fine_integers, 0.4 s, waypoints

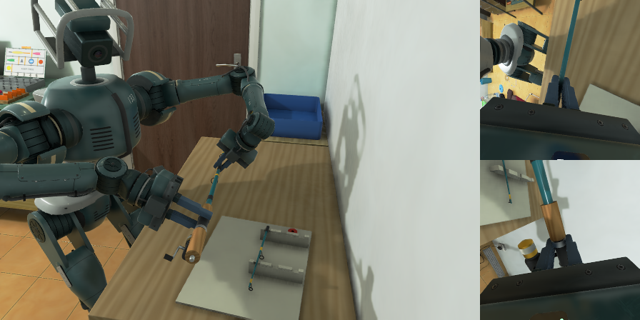R 552 -178 253, 86 33 -39, 28 34 90, 21. L 360 169 177, -64 -1 -77, 73 29 -62, 8. Base. Camera 932 -688 699, -45 78 -44, 86 51 3
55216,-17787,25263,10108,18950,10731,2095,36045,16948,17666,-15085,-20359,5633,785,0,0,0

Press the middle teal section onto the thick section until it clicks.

55177,-17807,25381,10004,18931,10773,0,36348,16161,17806,-15072,-20376,5638,27,-17,-13,1
